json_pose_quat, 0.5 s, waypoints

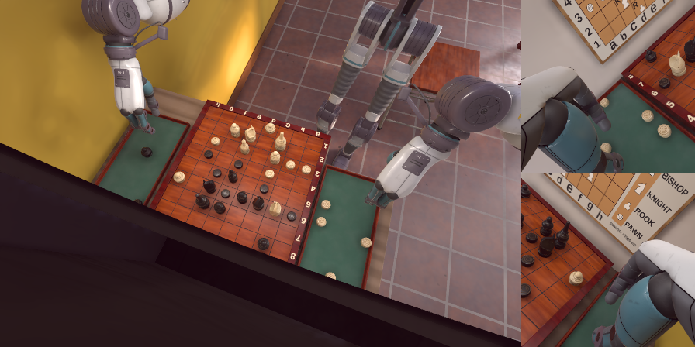R 715 -447 174, 0 0 -100, 89 46 0, 21, tips 22 29 154, 23 87 155, 9 54 93. L 581 160 175, 0 0 -100, -100 5 0, 21, tips 21 -29 154, 22 -87 155, 9 -54 93. Base. Camera 890 30 754, -31 -21 -93, -53 85 -1
{"right": {"position": [0.715, -0.447, 0.174], "rotation": [0.001, -0.518, -0.855, 0.000], "gripper": 0.021, "thumb": [0.022, 0.029, 0.154], "index": [0.023, 0.087, 0.155], "middle": [0.009, 0.054, 0.093]}, "left": {"position": [0.581, 0.160, 0.175], "rotation": [0.001, -0.690, 0.724, 0.000], "gripper": 0.021, "thumb": [0.021, -0.029, 0.154], "index": [0.022, -0.087, 0.155], "middle": [0.009, -0.054, 0.093]}, "base": [0.000, 0.000, 0.000]}

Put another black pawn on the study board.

{"done": true}
